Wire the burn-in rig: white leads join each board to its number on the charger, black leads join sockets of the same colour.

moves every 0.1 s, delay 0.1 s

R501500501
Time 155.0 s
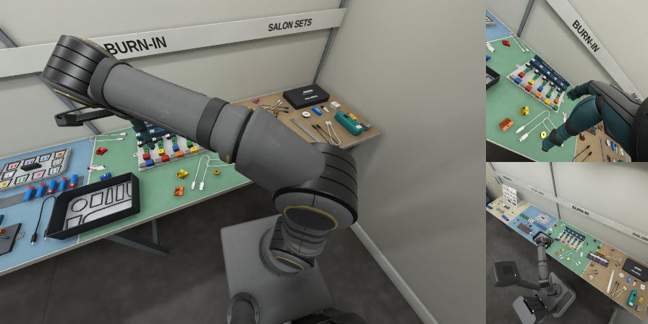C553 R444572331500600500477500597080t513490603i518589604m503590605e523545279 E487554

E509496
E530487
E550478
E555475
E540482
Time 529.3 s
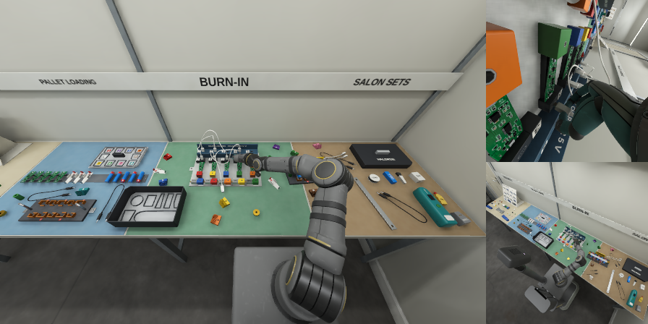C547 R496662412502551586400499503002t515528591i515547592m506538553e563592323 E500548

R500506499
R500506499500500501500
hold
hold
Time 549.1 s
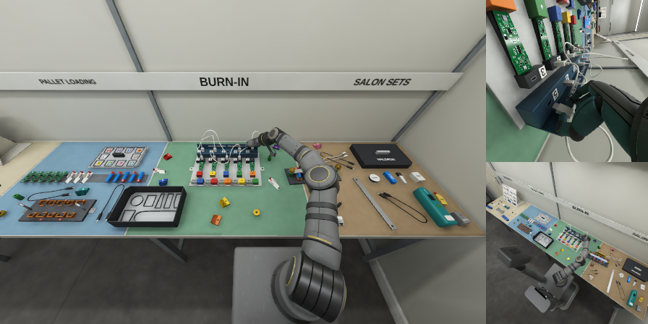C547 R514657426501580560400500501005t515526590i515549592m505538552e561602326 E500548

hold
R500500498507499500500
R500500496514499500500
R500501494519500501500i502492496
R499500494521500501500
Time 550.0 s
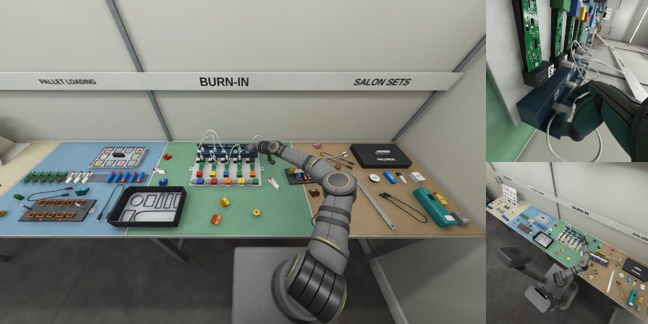C547 R513657424500557582400499500005t515526590i516549593m505538552e574605321 E500548

R500501499502500500500
R500501500
hold
hold
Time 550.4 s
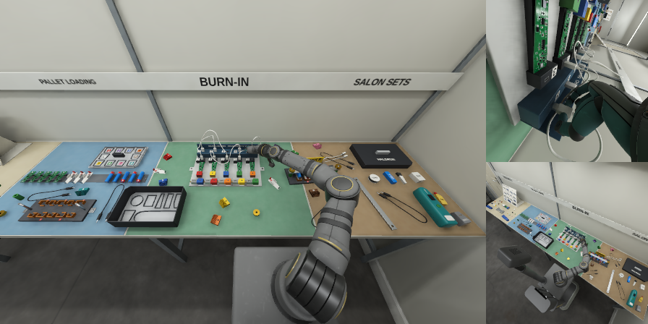C547 R513657424499551586400499500005t515526590i516549593m505538552e576608320 E500548

hold
R499500500501500503500
R499500500503501505500
R500502500
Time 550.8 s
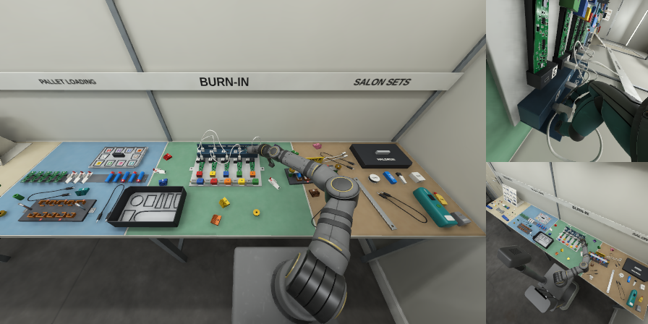C547 R513658424498551586400497500005t515526590i516549593m505538552e576608320 E500548

R501502500502502503500
R501503500501502502500
R500503500501503502500
R500504500500504502500
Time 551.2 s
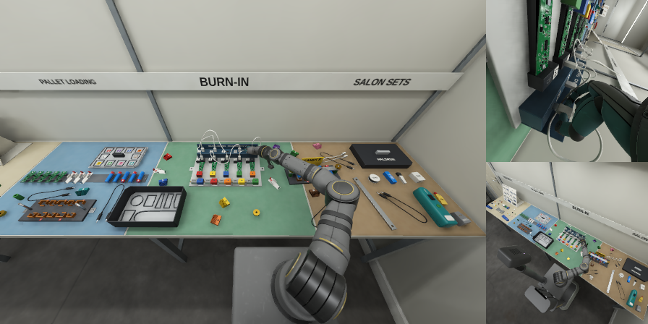C547 R513658424498549587400493502005t514526590i516549593m505538552e578612319 E500548

R500505500500504502500t501508497
R501505500500504502500t502509497i501490495m500500501
R501506500500504502500t502510496i501489494
Rt502512495i501488493
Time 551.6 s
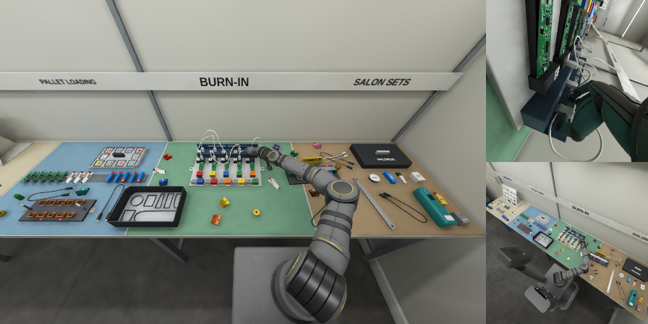C547 R513659424502548588401490507005t513526590i516549593m505538553e578612319 E500548

Rt503513494i502487492
hold
hold
hold
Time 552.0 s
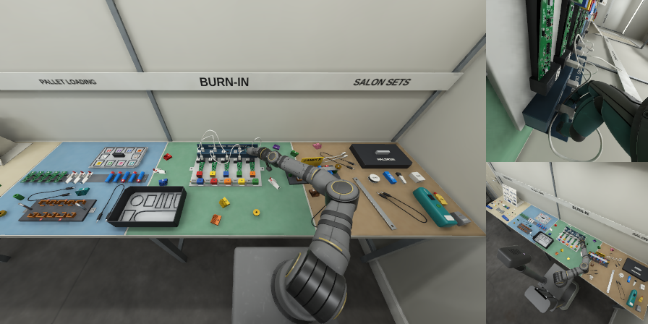C547 R513659424503548587401489509005t512526590i515549592m505538553e577612319 E500548

R500504500498501500500t504518491i504482488
R500505501497502500500t505520490i505481487
R500506501496503500500t505520489i505481486
R500506501
R500506500
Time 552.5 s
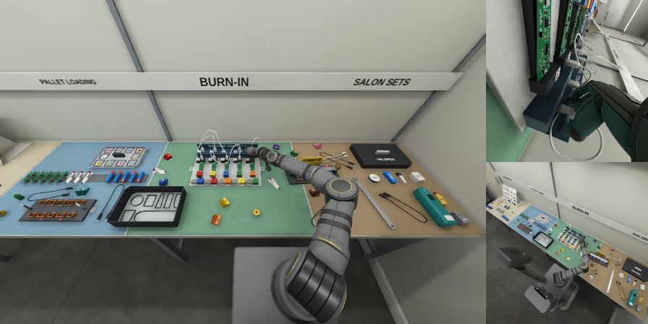C547 R513660424504550586401490511004t511527590i515549592m505538553e576610320 E500548

R500506500
hold
hold
R500503500t506517491i504482488
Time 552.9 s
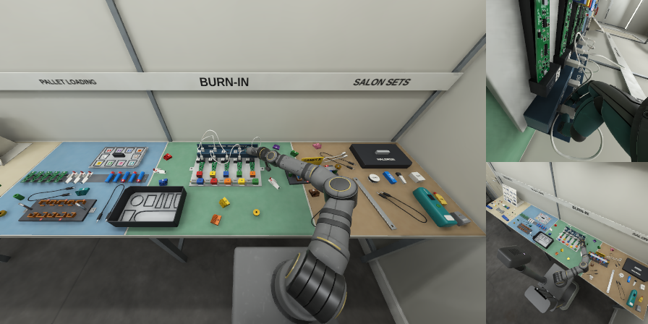C547 R513660425505551586401490512004t511527590i515550592m505538553e576609320 E500548

R500501500t505509496i502491494m500499504
R500500500t504499500i500503498m500499507
R500498500t503495501i499507499m500501506
R500495500t503495501i499508500m500501504
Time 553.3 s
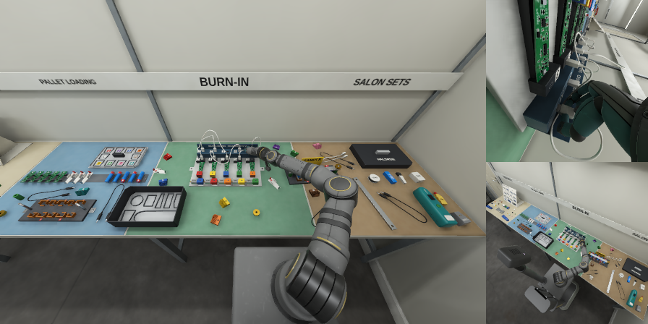C547 R513660424505552585401490512004t512526590i515550591m505537557e576608320 E500548

R500491500t502495500i499506500m500500502
R501488499t501498500i500502500m500499503
R501486499t499500500
R502488500t499501500
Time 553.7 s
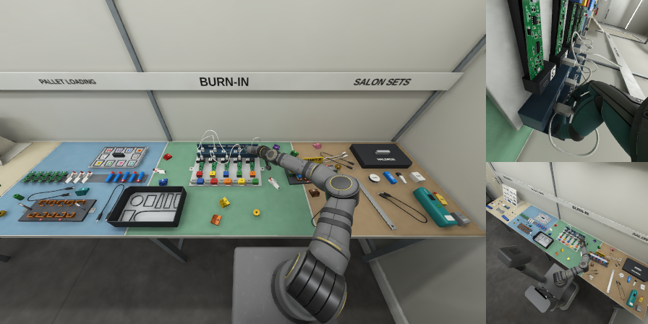C547 R513658424505552585401490512014t515521590i514558591m505537561e576606320 E500548

R501491500
R501495500i500499500
hold
hold
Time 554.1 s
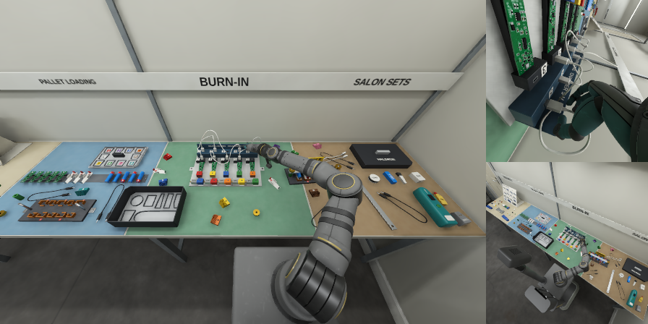C547 R514654424505552585401490512013t514522590i514557591m505537563e576603319 E500548

hold
R500498500t500505500i500496500
R499497500
Ri501495500
Ri501495500
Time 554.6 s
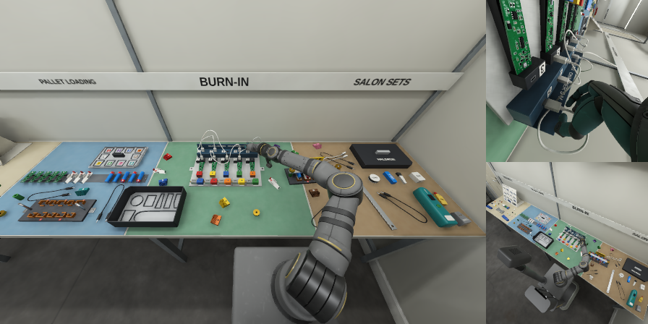C547 R514653424505552585401490512007t514526591i515554591m505537563e576603319 E500548

Ri500495500
R500500500t500502500i500496500
hold
Rt500503500
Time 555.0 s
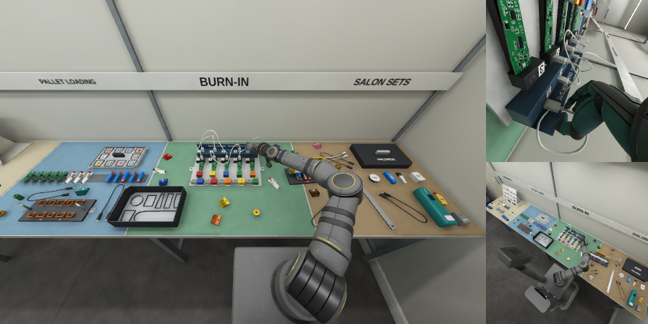C547 R513653424505552585401490512002t514528591i515548592m505537563e576602319 E500548

Rt500504500
Rt500501499i500498499m500500499
Rt500501500i500499500m499500500
Rt500501499m499500500
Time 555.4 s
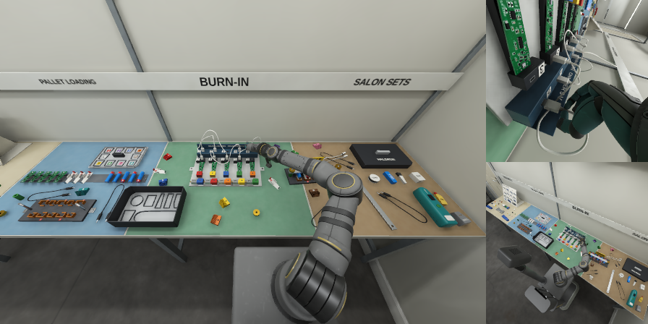C547 R513653424505552585401490512000t514530590i516547591m505537562e576603319 E500548

Rt501503499i501497499m500500499
Rt500501500i500501500m501500500
R501501500
R501502500m500500501
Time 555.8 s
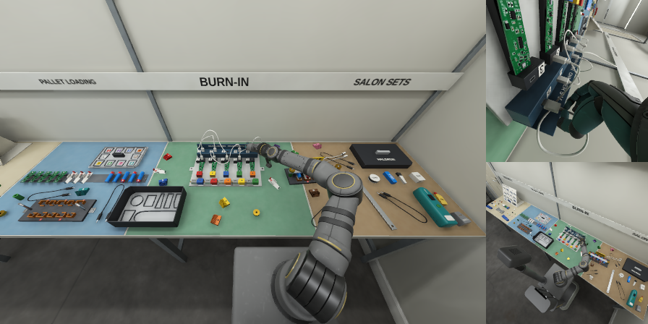C547 R513653424505552585401490512000t515532590i516547591m505537562e576603319 E500548

R501503500
R501503500
R501504500
R501504500
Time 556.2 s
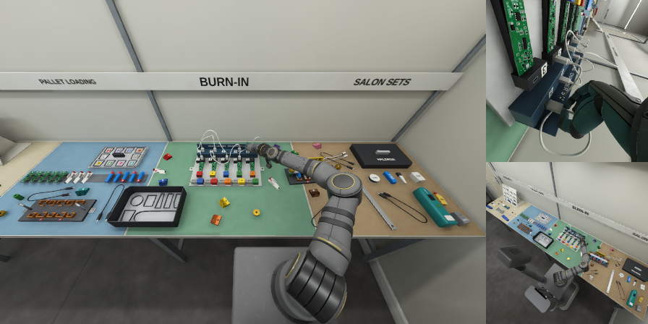C547 R514655424505552585401490512000t514532590i516548591m505537562e576603319 E500548

R500504500
R500505500t502500501i500499500
R500506500
R500507500t502499501
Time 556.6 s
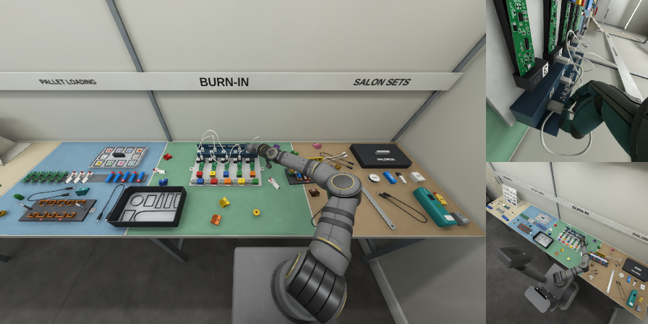C547 R514655424505551586401490512000t513532590i515548591m505537562e576604320 E500548

R500508500t503499501
R500509500499500500500
hold
R500509500t504498502
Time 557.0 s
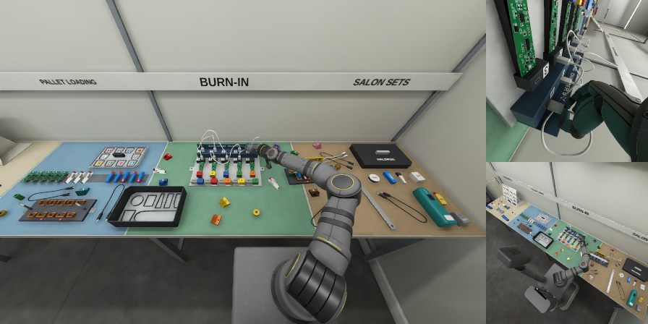C547 R514655424505551586401489513000t513532590i515548592m505537562e576605320 E500548

Ri500498501
Rt505498502
Ri500498500
hold
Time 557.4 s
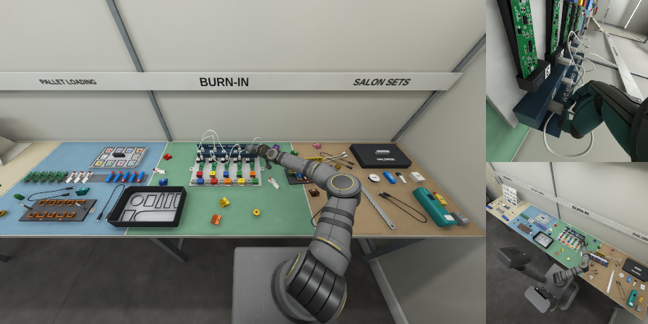C547 R514656424505552586401489513000t513531591i515547592m505537562e576605320 E500548

Rt505498501i500500499
R500504501t505492501i499507500
R500502500t505484501i498514500
R500500500t506481502i498516500
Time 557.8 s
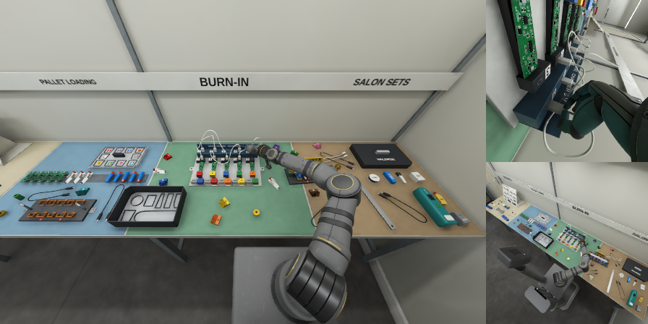C547 R514656424505552585401490512001t514529589i515551592m505537562e576605320 E500548

R501499500t505482502i499508500
R501496500t500494500i500501500
Rt496503499
R500491496t496506499
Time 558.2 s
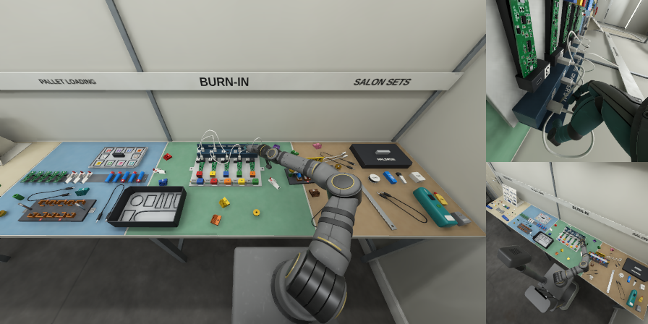C547 R514655424505552585401490512023t517513591i514561592m505537562e576604319 E500548

R499484490
R499472483t499503500
R499462477
R498456475497501500500
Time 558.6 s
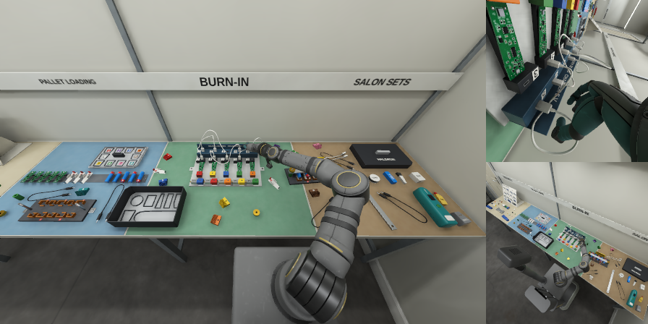C547 R513649420505552585401490513018t514518591i514560592m505537562e577598318 E500548

R496455475492502500500
R492459476486502499500
R488464478481503499500
R483469478478503499500
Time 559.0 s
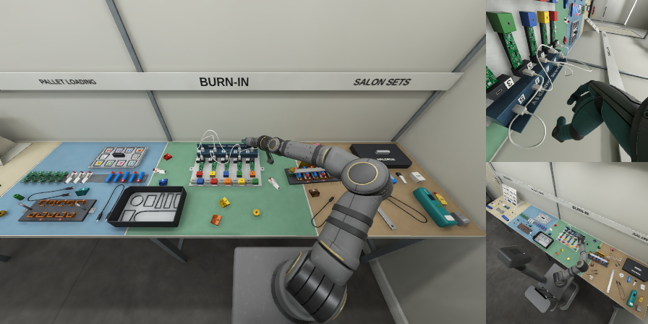C547 R512634411507561579402492515017t514519591i514560592m505537562e574578310 E500548

R480472478478504499500
R479476479479504499500
R481479482482503499500
R487485487487502500500
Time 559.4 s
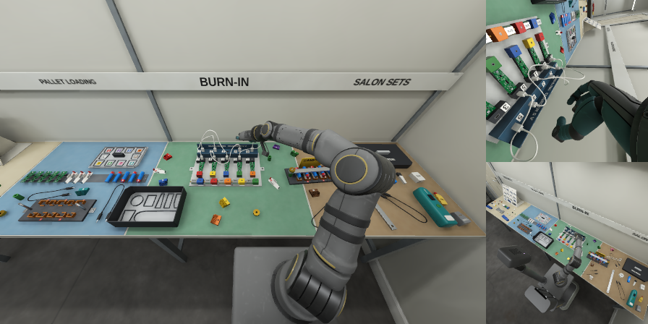C547 R505625402511579560402498521017t514519591i514560592m505537562e559563305 E500548

R494492493493501500500
hold
hold
hold
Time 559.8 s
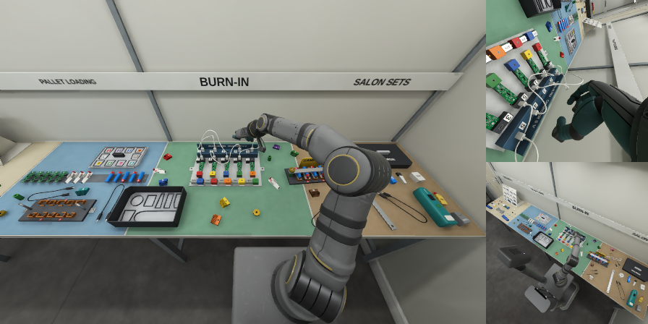C547 R502622400512584553403500523017t514519591i514560592m505537562e554560303 E500548

B500499498
B502492491
B505481478
B509467464
B511456451
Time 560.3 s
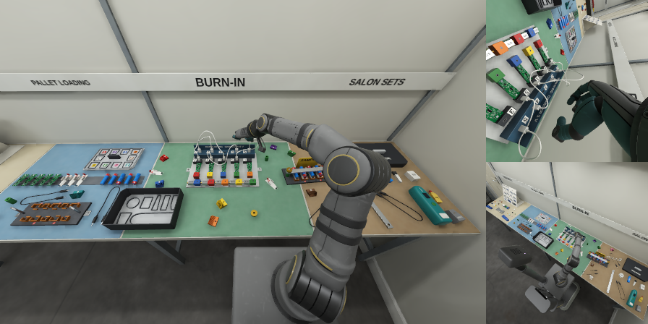C547 R503622400513584553403500523017t514519591i514560592m505537562e556560303 E500548

B512447441
B513441433
B514436429
B514435427
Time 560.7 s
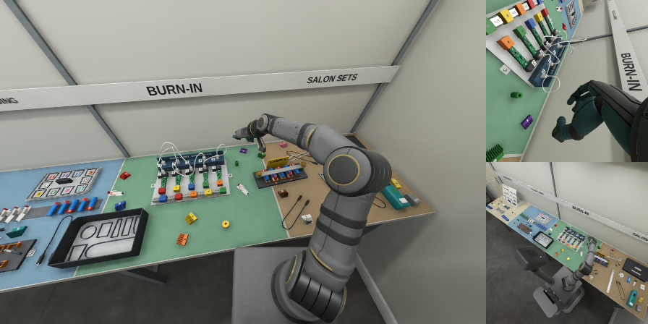C547 R503622400512584553403500523017t514519591i514560592m505537562e555560303 E500548

B514436429
B513441433
B512447440
B510456450
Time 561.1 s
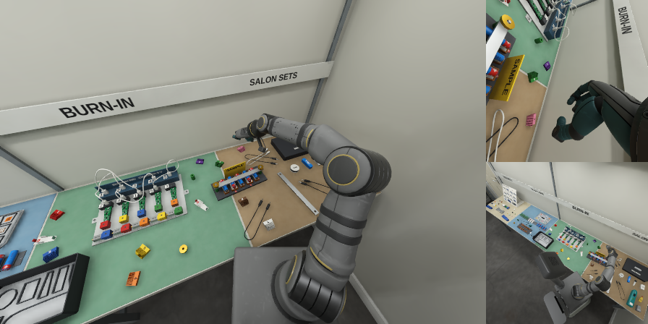C547 R502623399512584553403500523017t514519591i514560592m505537562e554560303 E500548

B508467463
B505480477
hold
hold
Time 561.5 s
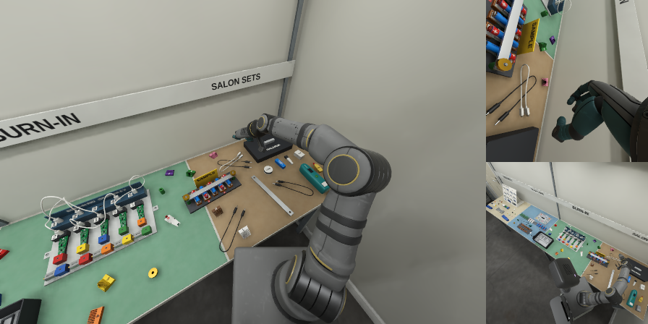C547 R502623399512584553403500523017t514519591i514560592m505537562e553560303 E500548

hold
hold
hold
hold
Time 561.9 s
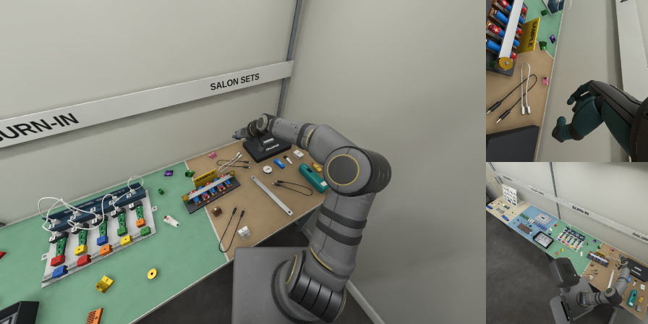C547 R502622400512584553403500523017t514519591i514560592m505537562e554560303 E500548

R500501501
R498507504
R496516508
R493527514
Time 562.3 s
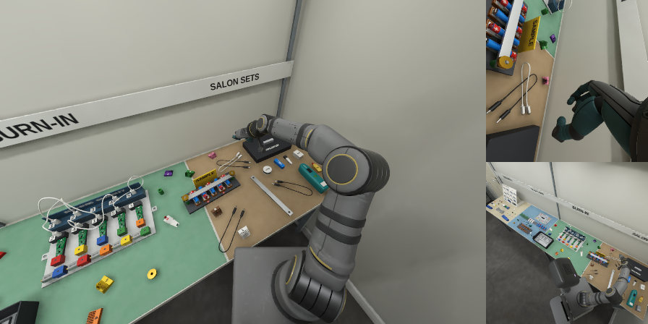C547 R502624400512584553403500523017t514519591i514560592m505537562e554561304 E500548

R492535519
R489543523
R488547524
R487549525
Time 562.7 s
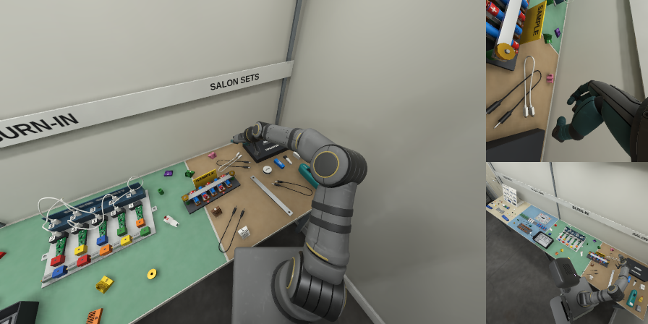C547 R498637407512584553403500523017t514519591i514560592m505537562e552567312 E500548

R488547524
R490542521
R492535518
R494525513
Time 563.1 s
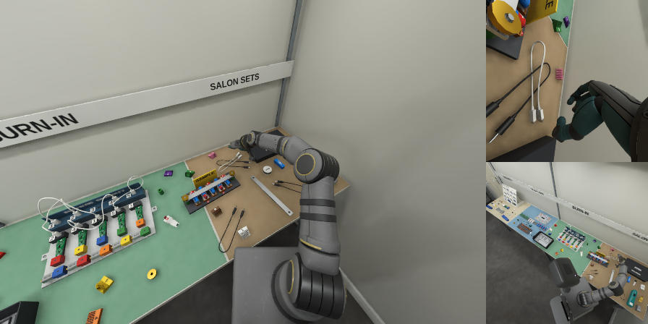C547 R494653415512584552403500523017t514519591i514560592m505537562e548581322 E500548

R496517509
R498508505
R499503502
hold
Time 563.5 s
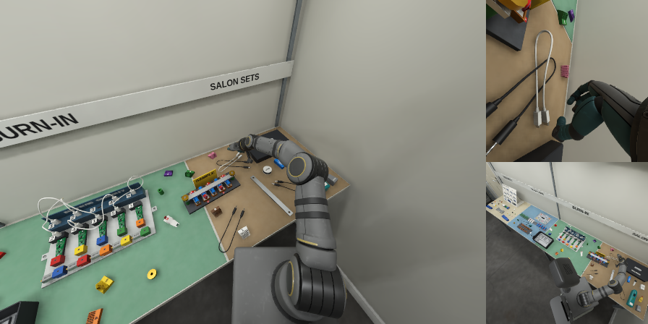C547 R493659419512584553403500523017t514519591i514560592m505537562e546588326 E500548

R500500500
hold
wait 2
R498505500496505502500t500501500i500497500
R496511501491510504500t500504500i500495500
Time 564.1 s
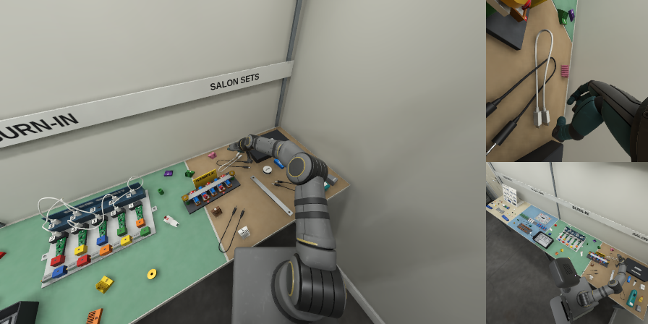C547 R493660419512584553403500523017t514519591i514560592m505537562e545588326 E500548

R494516502487513505500i500495500
R494517502487514505500i501495500
R494517502487514505500t500502500
R495516502488514505500t500502500
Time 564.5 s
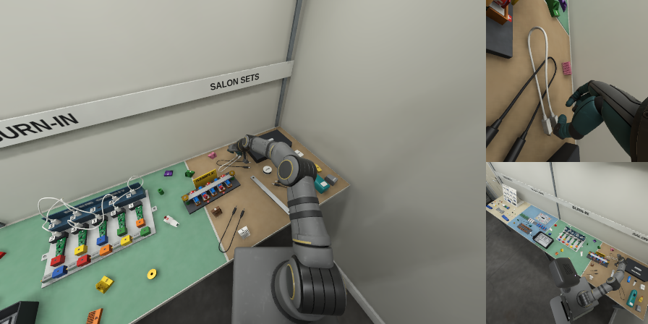C547 R491665419514592538407499538010t514523591i515554592m505537562e540591327 E500548

R497516502490512504500t500501500
R499516502493508503500t500501499i500497499m500500499
R501514502496504501500i499500500m500501500
R503510504t501501500i500501500m500500501
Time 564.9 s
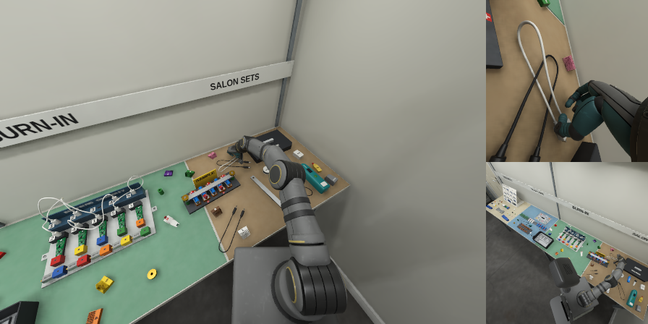C547 R489671419514596525413500550007t514524590i515552592m505537562e534597329 E500548

R505506505m500500501
R506503507t500501500
R507503508
R507503509t499499501
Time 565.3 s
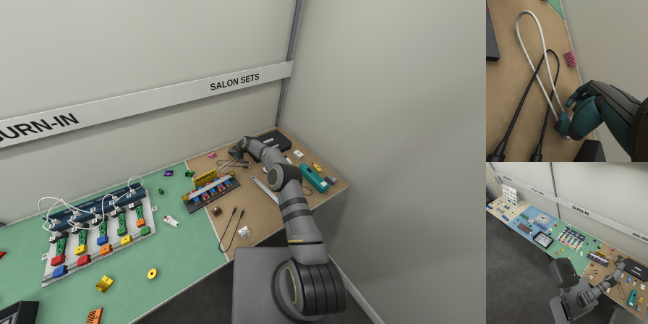C547 R490673421514596524414500551006t516526589i515553592m505537563e533602330 E500548

R508503510
R508503510
Rt498499502
R504503504
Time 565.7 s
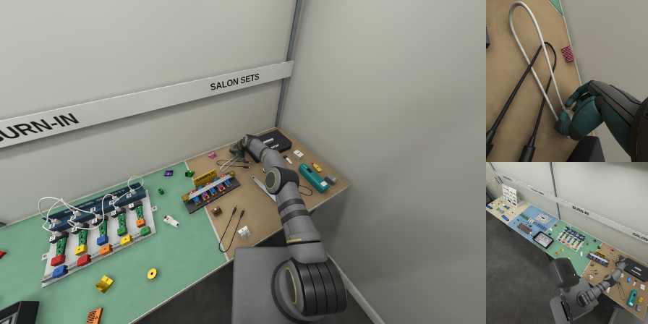C547 R492673424514596524414500551006t516527589i515553592m505537563e532607330 E500548

Rt498498503
hold
Rt497497503
Rt497497502
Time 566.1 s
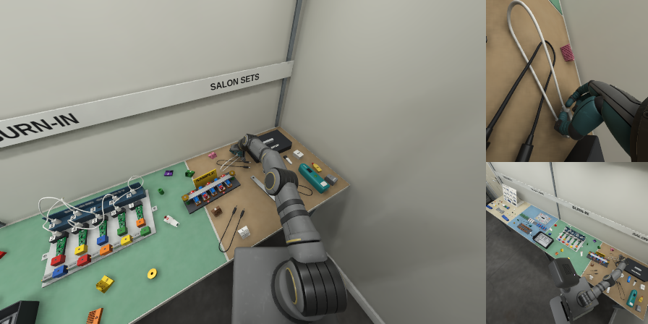C547 R493673425514596524414500551006t516527590i515553592m505537563e532608330 E500548

R503503502499502500500
R504502503498504499500t497497502
R503502505497507497500
R504501505497508496500
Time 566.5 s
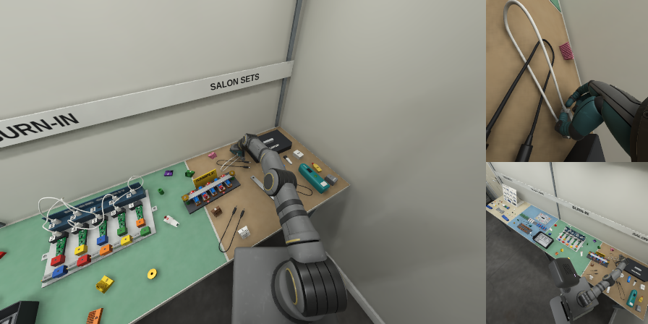C547 R493673425516596522416502554006t514526591i515553592m505537563e531609330 E500548

R503501503498506497500e486527497
hold
Rt500499500
R501500500500501500500
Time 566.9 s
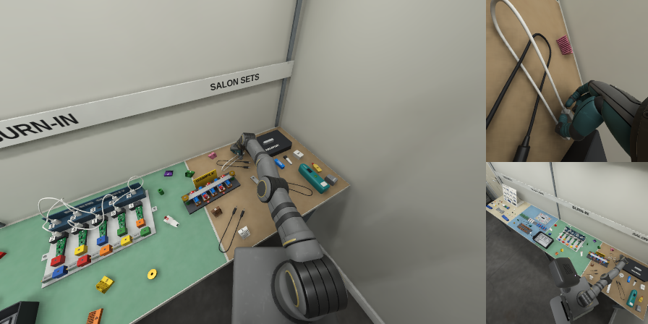C547 R494674426520596518419506559008t513525592i515553592m505537563e526617329 E500548

R501500500
R501500500500500500500t501499500
hold
Rt501499499
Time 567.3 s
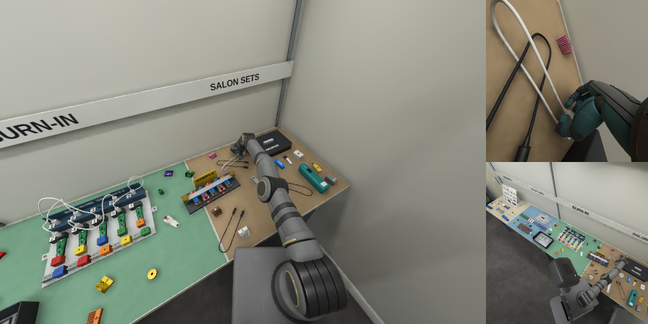C547 R494674426521596518420506559008t513525591i515553592m505537563e526617329 E500548

Rt501500499
hold
Rt501500500
Ri500499500
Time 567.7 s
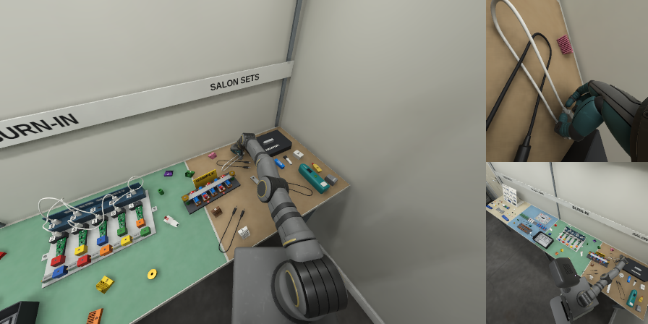C547 R494674425521596518420506559007t514525590i515553592m505537563e526617329 E500548

R501500500t500504500i500495500
R501501500
Rt500504500i500495500
R501501500i501495500
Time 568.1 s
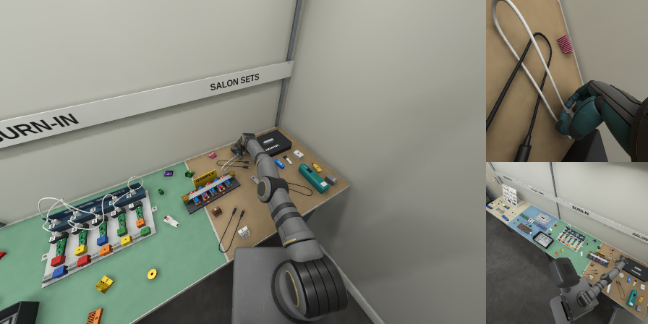C547 R494674426521596518420506559002t514528590i515549592m505537563e526617329 E500548

Ri501495499
Rt500500499i500498498m500500499
Rt501503498i501496497m500500497
Rt501507496i501493495
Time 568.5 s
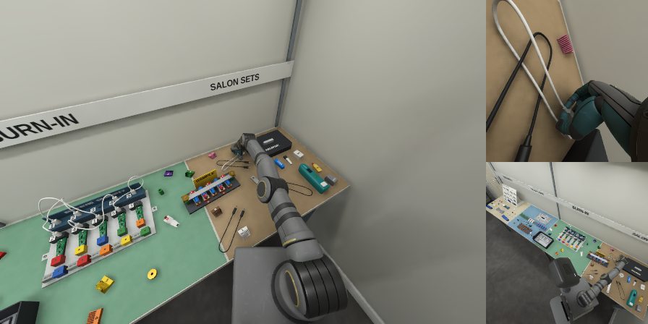C547 R494674426521596518420506559001t514528590i515547592m505537562e526618329 E500548

Rm500500497
Rt501509497i502491496m500500497
R500494500i502491495e503493501
R500484500m500500497
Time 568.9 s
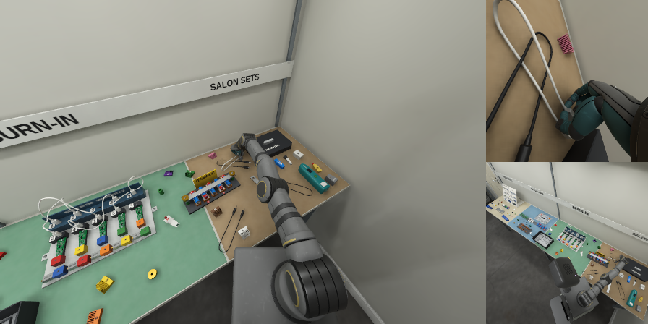C547 R494674426521596518420506559000t515529590i517546592m505537558e526618329 E500548

R499471496
R497461488e511435497
R494455481m500500498
R492452477
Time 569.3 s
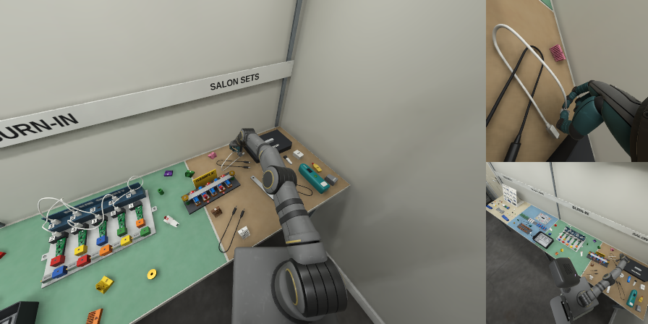C547 R492664423521596518419506559000t514530590i518546592m505537556e529605329 E500548

R488450477
R485449478i499491494m500501498
R484448480500501500500
R486448480501502501500
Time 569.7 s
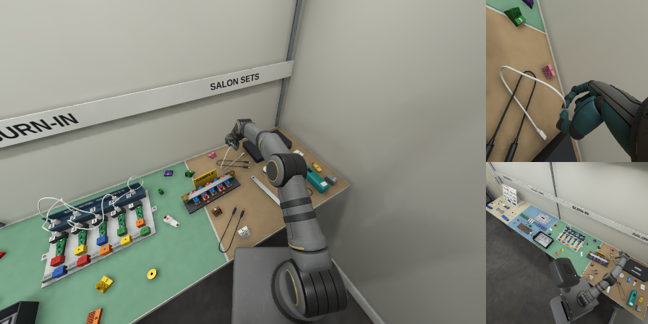C547 R488646416521596518420506559000t514530590i520545592m505537554e530584323 E500548

R487447481502505503500t503510495i498490494
R489447480504508505500t502508496i498493496
R490446481506511506500
R491446482507512507500
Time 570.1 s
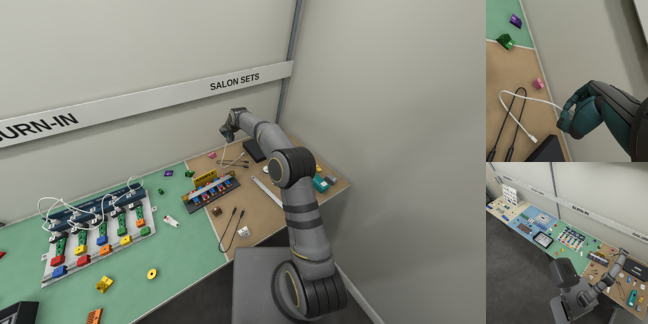C547 R483627409518596520424501565000t515531590i516544592m505538553e529571315 E500548

R492445483507512507500
R493445485507512507500
R495445487507512507500
R497444489507513507500
